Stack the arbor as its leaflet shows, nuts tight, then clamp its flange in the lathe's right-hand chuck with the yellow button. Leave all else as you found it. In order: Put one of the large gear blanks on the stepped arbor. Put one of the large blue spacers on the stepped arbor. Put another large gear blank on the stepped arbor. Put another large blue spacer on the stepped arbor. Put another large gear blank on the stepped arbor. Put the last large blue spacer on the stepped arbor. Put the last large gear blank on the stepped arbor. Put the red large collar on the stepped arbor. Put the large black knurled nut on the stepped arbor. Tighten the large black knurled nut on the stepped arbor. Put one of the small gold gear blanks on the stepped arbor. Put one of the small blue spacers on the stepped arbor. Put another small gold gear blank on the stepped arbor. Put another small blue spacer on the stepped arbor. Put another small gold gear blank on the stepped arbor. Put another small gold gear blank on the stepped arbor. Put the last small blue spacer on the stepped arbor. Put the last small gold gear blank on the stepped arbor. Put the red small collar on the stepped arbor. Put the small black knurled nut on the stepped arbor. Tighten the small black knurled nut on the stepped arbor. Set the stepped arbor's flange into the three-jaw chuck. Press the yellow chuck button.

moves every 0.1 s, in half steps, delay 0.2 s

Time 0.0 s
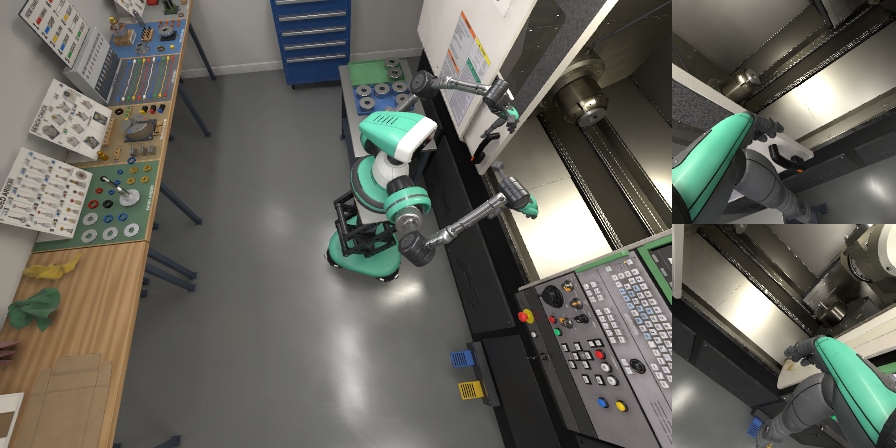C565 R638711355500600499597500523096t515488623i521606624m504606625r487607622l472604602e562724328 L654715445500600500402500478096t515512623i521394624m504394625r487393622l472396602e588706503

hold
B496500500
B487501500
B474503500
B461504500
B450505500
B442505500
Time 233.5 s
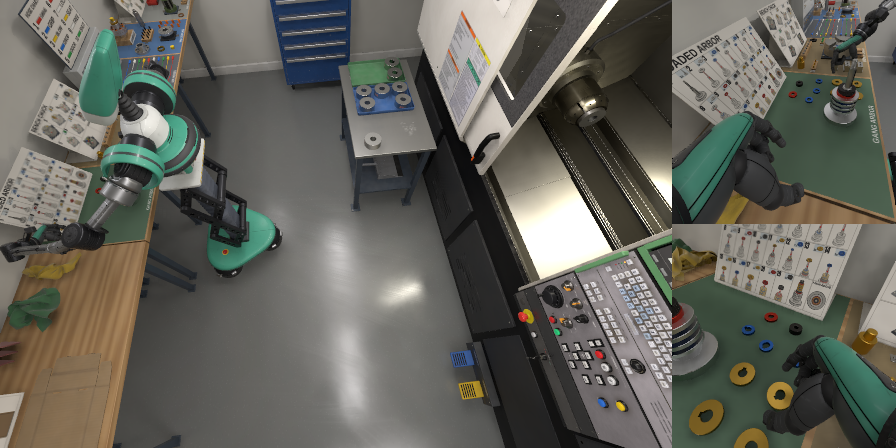C565 R190825501515587453405500470038t515510624i515580625m506544574r490540566l479539560e262739576 L184790375537587533567500426035t515487625i515419625m507456574r490459566l479461560e262734345

Rt500502500i500496500l500500499
Rt501507499i501491499m500500498r500501498l500500498
R498504498t500501500i500501500m500499500r500500501l500500499
R495514495i500503500m500500501r500500501
R491528495l500500501
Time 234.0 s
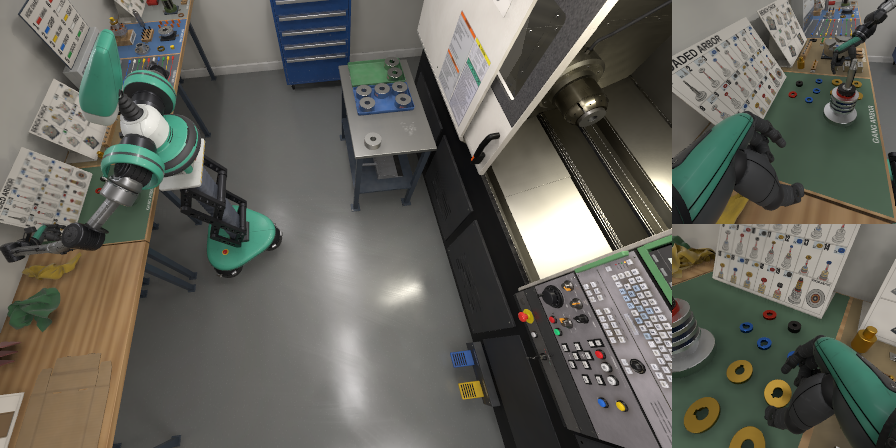C565 R189826502515587453405500470028t515516624i516574625m506544573r490540565l479539559e262740575 L184790375537587533567500426035t515487625i515419625m507456574r490459566l479461560e262734345

R489538495498500500500e486526482
R491540495t500499500
R494532497500500500500
R498520500
hold
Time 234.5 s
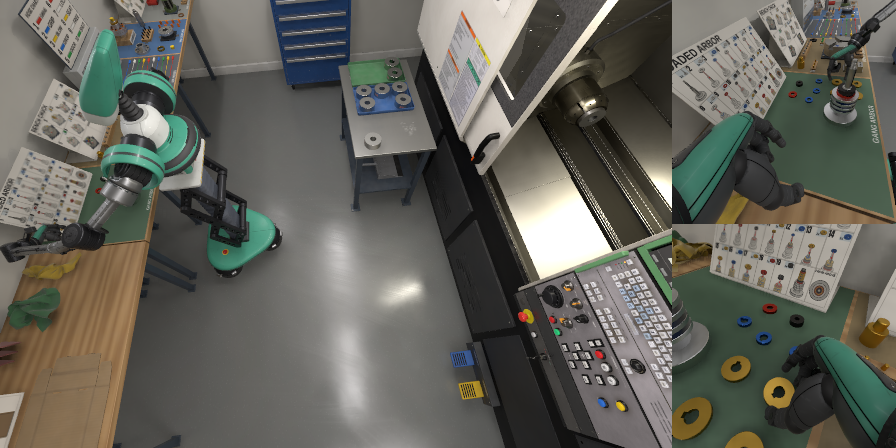C565 R187833500515586452405500470032t515514625i515579625m506544575r490540566l478539559e260745572 L184790375537587533567500426035t515487625i515419625m507456574r490459566l479461560e262734345

R502502502
hold
hold
Rt500505500i500495500
hold
Rt500505500i500495500
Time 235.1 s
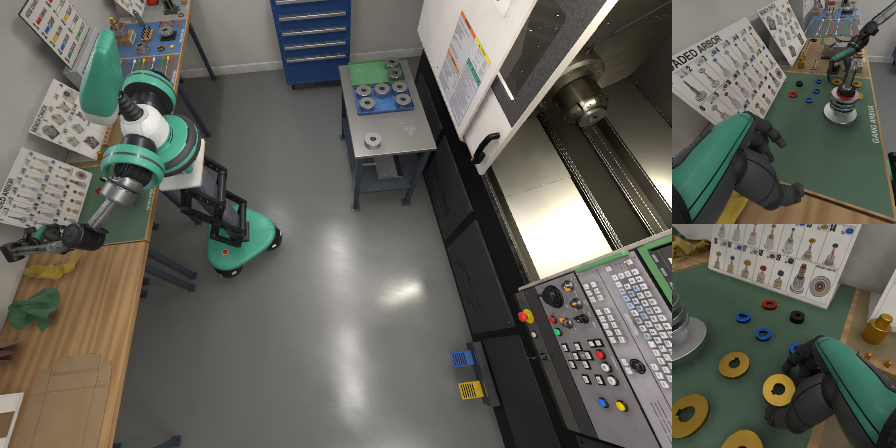C565 R187835500515586452405500470033t515514624i515579625m506544575r490540566l478539560e260747571 L184790375537587533567500426035t515487625i515419625m507456574r490459566l479461560e262734345

Rt500504500i500495500
Rt500504500i500495500
Rt500501500i500499500
Rt500507499i500494499m500500498r500500499l501500499
Rm500500497r500500497l501501498
Rt500508499i500492499l501500497
Rt500507499i501493499m500500497r500500497
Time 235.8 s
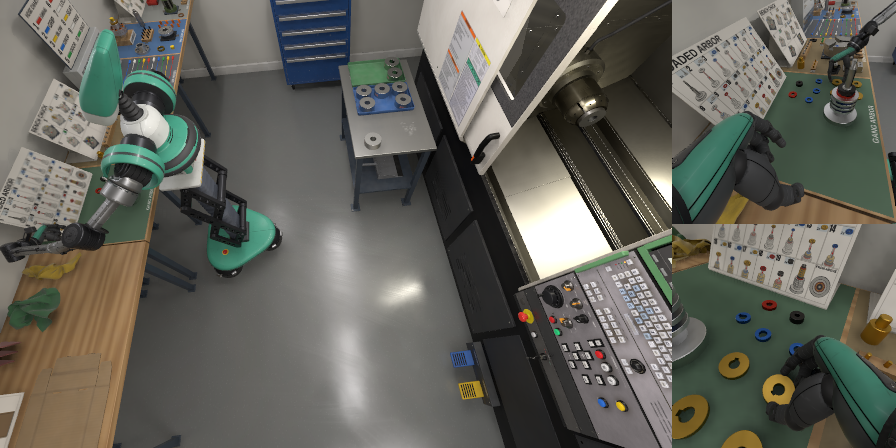C565 R187835500515587452405500470024t515520625i515573625m506544574r490540566l479539559e260747571 L184790375537587533567500426035t515487625i515419625m507456574r490459566l479461560e262734345

Rt500507499i501493499m500500497r500500497l500500498
Rt500508498i501492498m500500497l500501498
Rt500509498i501491498m500500497r500501498
R502494498t500510498i501490498r500501498l500501498
R500476498t500511497i501488497m500500498
R497452492500494500500t500512497i501487497m500500498r499501498l500501498
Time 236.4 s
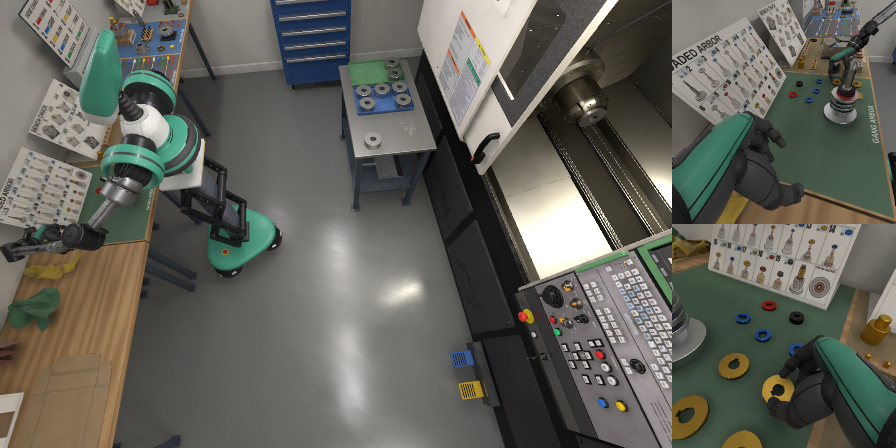C565 R187835500515586452405500470016t516525624i516568625m506544569r490540561l479540555e259747571 L184790375537587533567500426035t515487625i515419625m507456574r490459566l479461560e262734345

R497432477500486500500t500509498i500491498m500500497r499501498l500501498
R498422455500474500500t500508498i501492498r500501497
R496416435500462500500t500510498i501490498m500501498l500501498
R498418421500454500500t501512497i502488497m500501498r500501498
R496418419500452500500t501514497i502486496
